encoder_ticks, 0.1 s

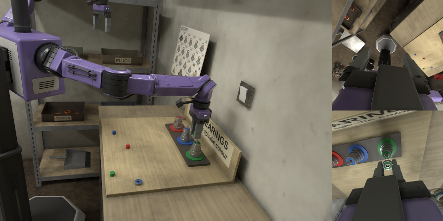R joints 57 90 118 65 -55 -104 43, 390 -703 999, 0 1 -100, -59 -81 -1, 27. L joints 150 6 48 69 12 -115 79, 492 50 1316, 0 0 -100, 0 -100 0, 94. Torso joints 818. Base. Camera -412 -1122 1481, 74 54 -40, 62 -78 11
2698,3071,3394,2786,1421,864,2541,27,3759,2120,2592,2833,2189,742,2941,94,818,0,0,2048

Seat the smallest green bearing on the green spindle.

2711,3035,3401,2737,1397,856,2528,16,3762,2123,2592,2838,2189,742,2942,94,818,0,0,2048
